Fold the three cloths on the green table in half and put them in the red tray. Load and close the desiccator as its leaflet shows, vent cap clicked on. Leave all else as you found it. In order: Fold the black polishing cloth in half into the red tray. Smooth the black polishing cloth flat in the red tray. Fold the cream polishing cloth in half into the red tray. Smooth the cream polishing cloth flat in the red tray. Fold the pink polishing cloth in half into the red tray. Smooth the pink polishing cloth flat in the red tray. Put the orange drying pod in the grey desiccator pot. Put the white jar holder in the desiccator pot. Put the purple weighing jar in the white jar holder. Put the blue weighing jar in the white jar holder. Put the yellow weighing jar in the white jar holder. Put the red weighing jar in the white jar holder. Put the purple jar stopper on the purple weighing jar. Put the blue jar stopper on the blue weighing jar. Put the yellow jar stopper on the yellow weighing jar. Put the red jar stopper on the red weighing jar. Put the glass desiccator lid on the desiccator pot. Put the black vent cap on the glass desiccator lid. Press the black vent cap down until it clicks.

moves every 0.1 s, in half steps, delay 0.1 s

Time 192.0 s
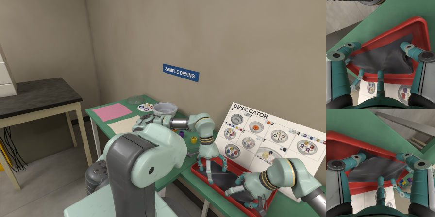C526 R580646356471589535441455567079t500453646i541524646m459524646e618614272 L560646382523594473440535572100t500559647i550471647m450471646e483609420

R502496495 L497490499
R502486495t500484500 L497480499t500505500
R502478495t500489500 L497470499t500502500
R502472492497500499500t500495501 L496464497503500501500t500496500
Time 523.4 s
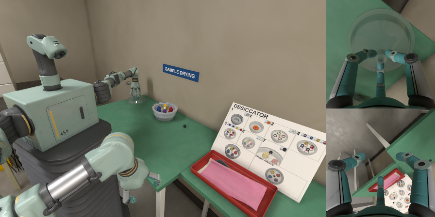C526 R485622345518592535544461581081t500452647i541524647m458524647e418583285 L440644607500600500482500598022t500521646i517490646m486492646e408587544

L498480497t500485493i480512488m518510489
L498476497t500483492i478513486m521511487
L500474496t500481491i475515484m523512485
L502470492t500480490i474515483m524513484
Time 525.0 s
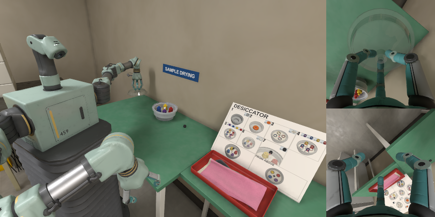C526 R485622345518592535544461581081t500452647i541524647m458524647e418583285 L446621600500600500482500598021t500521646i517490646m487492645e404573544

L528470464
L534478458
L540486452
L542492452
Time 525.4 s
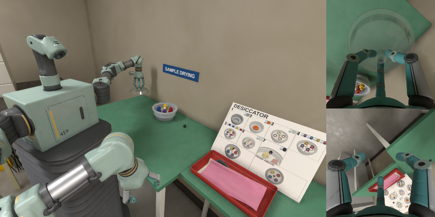C526 R485622345518592535544461581081t500452647i541524647m458524647e418583285 L451617594500600500482500598021t500521646i517490646m487492645e403571544

L543494451
L543496451
L541496450
L541496450
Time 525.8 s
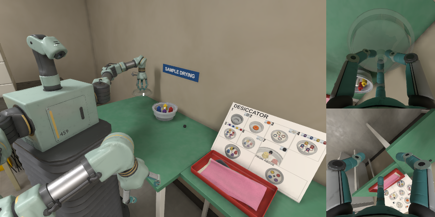C526 R485622345518592535544461581081t500452647i541524647m458524647e418583285 L459617585500600500482500598021t500521646i517490646m487492645e403572544

L541494450
L543494451e520516503
L543494451m523512485e525514504
L543496451
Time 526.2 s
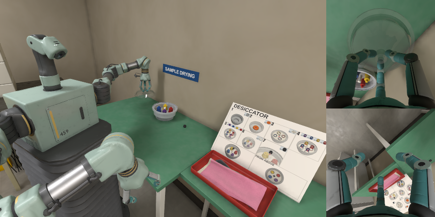C526 R485622345518592535544461581081t500452647i541524647m458524647e418583285 L467617576500600500482500598021t500521646i517490646m487492645e405574544

L542496452
L541496450e524494502
L541494450
L541494450
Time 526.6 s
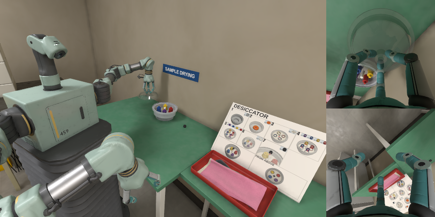C526 R485622345518592535544461581081t500452647i541524647m458524647e418583285 L475617567500600500482500598021t500521646i517490646m487492645e410575545

L542496452
L542496452
L542494452
L541494450
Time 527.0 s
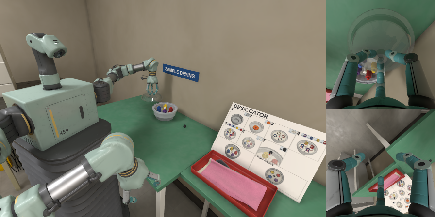C526 R485622345518592535544461581081t500452647i541524647m458524647e418582285 L483617559500600500482500598021t500521646i517490646m487492645e415575545

L541494450
L541494450
L542494452e545512498
L542494452e546510497
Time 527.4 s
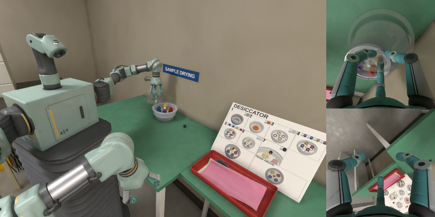C526 R485622345518592535544461581081t500452647i541524647m458524647e418582285 L490617550500600500482500598021t500521646i517490646m487492645e421575545

L543496451e548506496
L542494449e547490494
L541494450
L539496451
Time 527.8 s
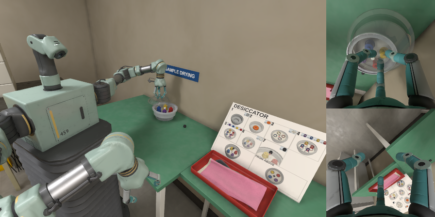C526 R485622345519592535544461581081t500452647i541524647m458524647e418582285 L499617541500600500482500598021t500521646i517490646m487492645e429576544

L542496452
L540498452
L531500462
L521502472
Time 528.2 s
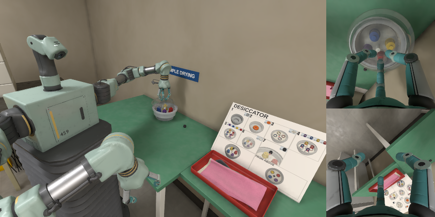C526 R485622345518592535544461581081t500452647i541524647m458524647e418583285 L506618532500600500482500598021t500521646i517490646m487492645e437576543

L510506485
L504508491
L500508496
L498506497
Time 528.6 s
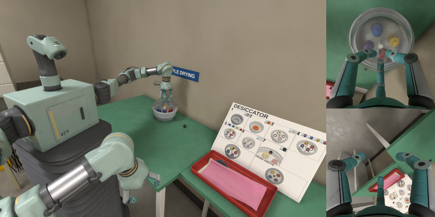C526 R485622345518592535544461581081t500452647i541524647m458524647e418583285 L509620530500600500482500598021t500521646i517490646m487492645e441576542

L497504499
hold
L497498499i473516482m522512486
hold
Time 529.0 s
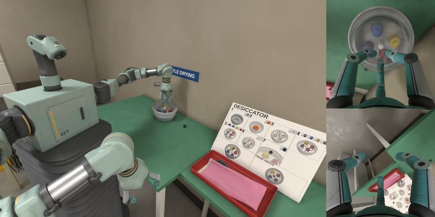C526 R485622345518592535544461581081t500452647i541524647m458524647e418583285 L509621529500600500482500598021t500521646i517490646m487492645e441577542

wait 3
L497496499
hold
L496498500
L495500498
L495502498
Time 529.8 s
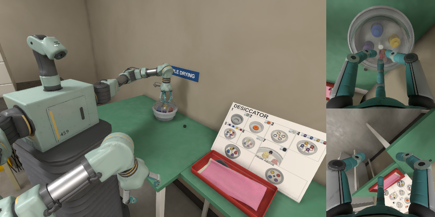C526 R485622345518592535544461581081t500452647i541524647m458524647e418583285 L509622529500600500482500598021t500521646i517490646m487492646e441577542

L495502498
L496500500
hold
L497496499
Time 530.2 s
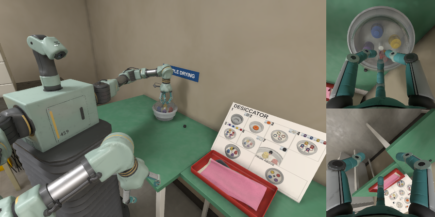C526 R485622345518592535544461581081t500452647i541524647m458524647e418583285 L508623529500600500482500598021t500521646i517490646m487492646e440578542

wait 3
L496496497
L496498497
hold
L497500499
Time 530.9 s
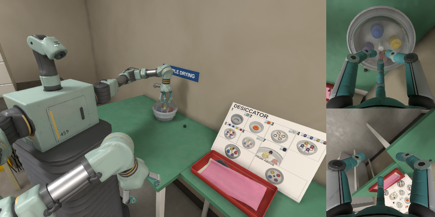C526 R485622345518592535544461581081t500452647i541524647m458524647e418583285 L508624529500600500482500598021t500521646i517490646m487492646e440578542

L497500499
L497500499
L497500499
L497500499
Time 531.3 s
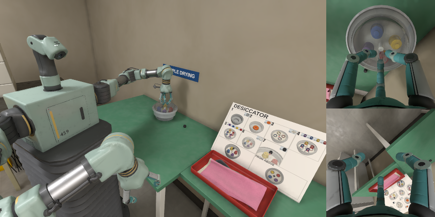C526 R485622345518592535544461581081t500452647i541524647m458524647e418583285 L509625529500600500482500598021t500521646i517490646m487492646e440578542

L497500499
L496500497
L496500497
L496500497
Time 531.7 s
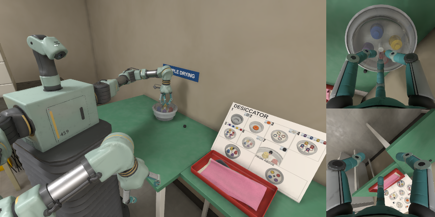C526 R485622345518592535544461581081t500452647i541524647m458524647e418583285 L509626529500600500482500598021t500521646i517490646m487492646e440578542

L497502499
L497494499
hold
hold
hold
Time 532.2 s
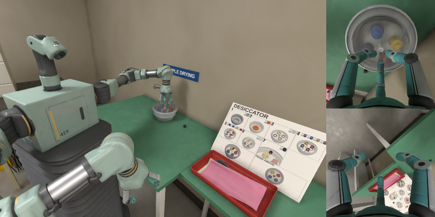C526 R485622345518592535544461581081t500452647i541524647m458524647e418583285 L509626529500600500482500598021t500521646i517490646m487492646e440578542

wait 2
L496498500t500485493i479512488m517509491
Lt500495498i492504497m506503498
Lt500501500i501500500m499500500
L497500499t500502500i502499500m499499500
L497500499t500503500i503499500m498499500
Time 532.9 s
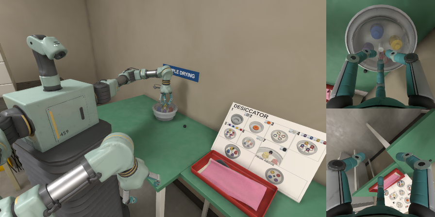C526 R485622345518592535544461581081t500452647i541524647m458524647e418583285 L509625529500600500482500598023t500522646i517489646m485492646e440578542

Lt500504500i503498500m497498500
Lt500509500i508496500m489494500
Lt500506500i509495500m487493500
Lt500503500i509496500m487493499
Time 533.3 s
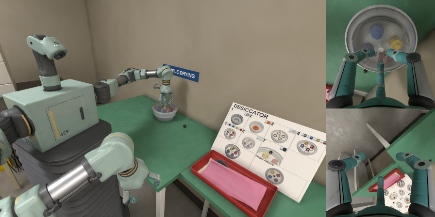C526 R485622345518592535544461581081t500452647i541524647m458524647e418583285 L508626529500600500482500598032t500527646i520488646m482490646e440578542

Li507497501m491494500
Li504498500m499499500
Lt500500501m503501501
L497492499
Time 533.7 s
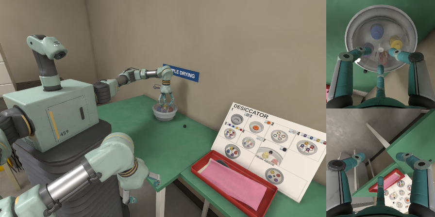C526 R485622345518592535544461581081t500452647i541524647m458524647e418583285 L508626529500600500482500598049t500530646i529484646m470482646e440578542

L497486499i498501500m503502500
L497480499t500494498i493504498m506504498
L497474499t500488495i484509495m514508494
L497472499t500500499i500500501m501500500
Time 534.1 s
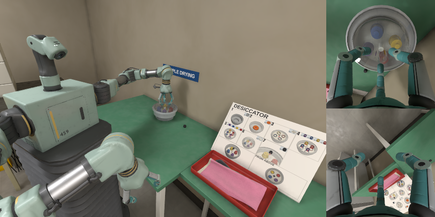C526 R485622345518592535544461581081t500452647i541524647m458524647e418583285 L508624529500600500482500598045t500529647i528484646m474485646e440578542

L496470497t500505502i502499502m496498502
L496470497t500508503
L497470499
L497474499
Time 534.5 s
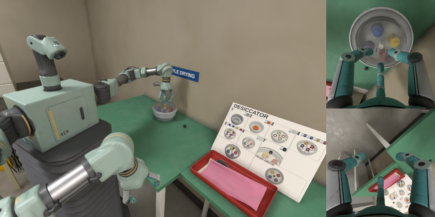C526 R485622345518592535544461581081t500452647i541524647m458524647e418583285 L508620529500600500482500598041t500529646i525486646m476486646e440576542

L497480499
hold
hold
hold
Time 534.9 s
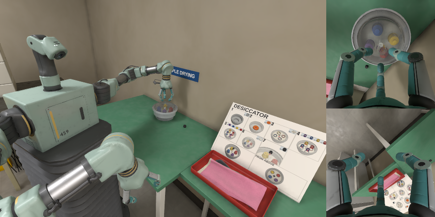C526 R485622345518592535544461581081t500452647i541524647m458524647e418583285 L508616529500600500482500598043t500530647i525486646m474485647e441575542

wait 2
L500496496t500498499i498501499m503501499
L504496491t500491497i489506496m511506496
L514498483t500498499i497501499m503501499
L521500477t500491497i489506496m511506496
L532500466t500501502i503498502m497498502
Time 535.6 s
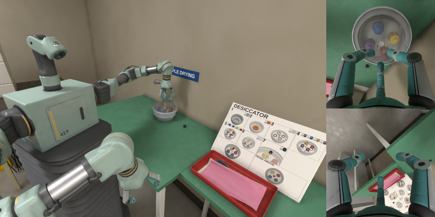C526 R485622345518592535544461581081t500452647i541524647m458524647e418583285 L510616528500600500482500598030t500525645i519489644m481489644e442575541

L538500458t500497500i496502499m504502499
L543500453t500504502i506497503m494497503
L544500452m496498502
L543502453
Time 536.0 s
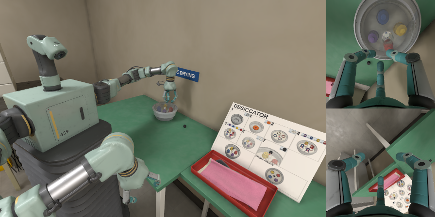C526 R485622345518592535544461581081t500452647i541524647m458524647e418583285 L516617521500600500482500598027t500523645i518489645m482489645e450575539

L543502453502500499500
L543502453
L544500452
L544502452
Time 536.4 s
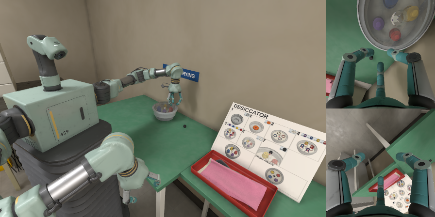C526 R485622345518592535544461581081t500452647i541524647m458524647e418583285 L524618513500600500482500598035t500526646i522487646m478487647e459576535

L544504455500500500500
L540512457
L536518462
L528522468
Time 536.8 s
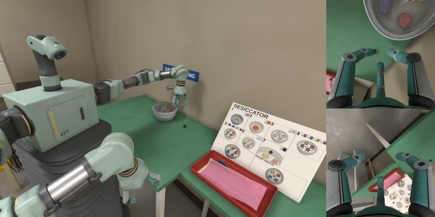C526 R485622345518592535544461581081t500452647i541524647m458524647e418583285 L533619505500600501482499598036t500526646i522487646m478487647e469578529

L520524475
L515526482
L512530484
L509532488
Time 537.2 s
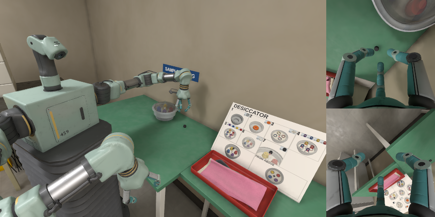C526 R485622345518592535544461581081t500452647i541524647m458524647e418583285 L537624500500600501482499598036t500526646i522487646m478487647e473579526

L508532489
L508532489
L508532489
L508532489
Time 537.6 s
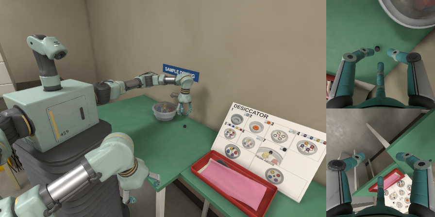C526 R485622345518592535544461581081t500452647i541524647m458524647e418583285 L540631498500600501482499598036t500526646i522487646m478487647e475580525

L506532490
L506532490
L508532489
L508532489e516506488
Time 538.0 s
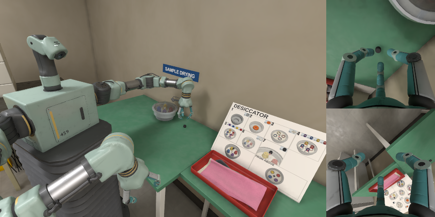C526 R485622345518592535544461581081t500452647i541524647m458524647e418583285 L541637496500600501482499598036t500526646i522487646m478487647e476582523

L508530489
L507526492
L505520493
L502514495
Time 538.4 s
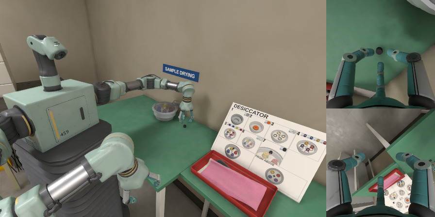C526 R485622345518592535544461581081t500452647i541524647m458524647e418583285 L543643494500600501482499598036t500526646i522487646m478487647e478583522

L500508496
hold
hold
hold
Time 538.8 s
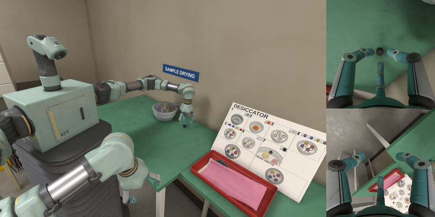C526 R485622345518592535544461581081t500452647i541524647m458524647e418583285 L544646494500600501482499598036t500526646i522487646m478487647e479584521

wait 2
L497498499
L497500499
L497504499
L498508497
L498510497
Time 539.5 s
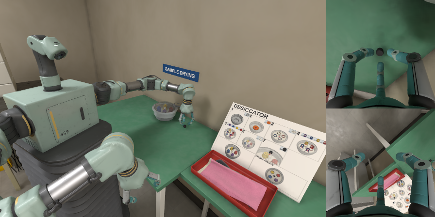C526 R485622345518592535544461581081t500452647i541524647m458524647e418583285 L544647493500600500482499598036t500526646i522487646m478487647e479584521

L496510497
L497510499
L497510499
L497510499
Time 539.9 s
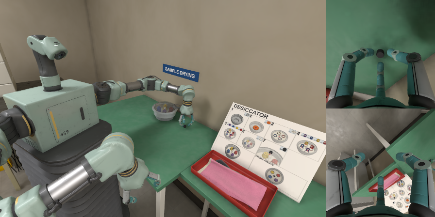C526 R485622345518592535544461581081t500452647i541524647m458524647e418583285 L544649493500600501482499598036t500526646i522487646m478487647e479585521

L496510497
L496508497
L498506497
hold
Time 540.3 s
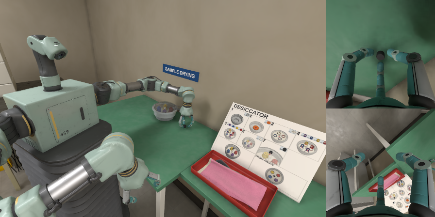C526 R485622345518592535544461581081t500452647i541524647m458524647e418583285 L544651493500600501482499598036t500526646i522487646m478487647e479585521

L497498499
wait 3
Lt500498500i498501500m502501500
Lt500496500i496502500m504503500
hold
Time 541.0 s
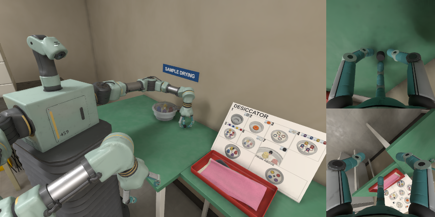C526 R485622345518592535544461581081t500452647i541524647m458524647e418583285 L544652493500600501482499598034t500525646i522487647m478487647e479586520

Lt500496500i496502500m505503500
Lt500496500i496502500m505502500
Lt500496500i496503500m505502500
Lt500496500i496503500m505503500
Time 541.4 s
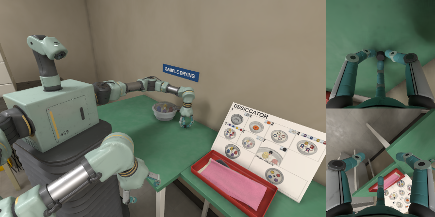C526 R485622345518592535544461581081t500452647i541524647m458524647e418583285 L544652493500600501482499598023t500520646i517490647m484491647e479586520

Lt500496500i496503500m505503500
Lt500498501i498501500m502502500
Lt500496498i493503496m507504496
Lt500490495i486508492m514508491
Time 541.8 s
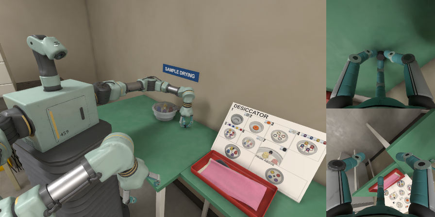C526 R485622345518592535544461581081t500452647i541524647m458524647e418583285 L544652493500600501482499598018t500518647i515492647m486492648e479586520

Lt500485492i481511488m519511487
hold
Lm517510489
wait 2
L497494499t500484491i480512487m520512487
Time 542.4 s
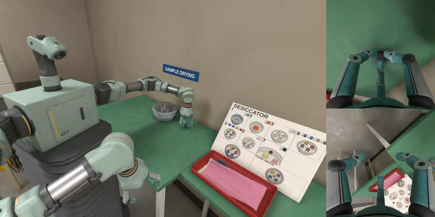C526 R485622345518592535544461581081t500452647i541524647m458524647e418583285 L544652493500600501482499598015t500517646i514492646m488493646e479586520

L496488500t500479488i475515482m525515482
L496480500i474515481m525515481
L495472503t500479488
L493462504m525515481
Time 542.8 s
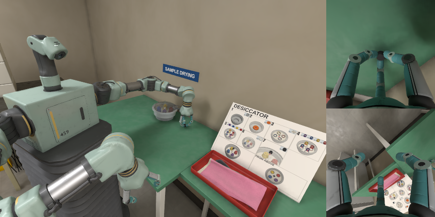C526 R485622345518592535544461581081t500452647i541524647m458524647e418583285 L544650493500600501482499598014t500516646i513492646m489493646e479585521

L491454505
L491448505
L491448505
L491448505
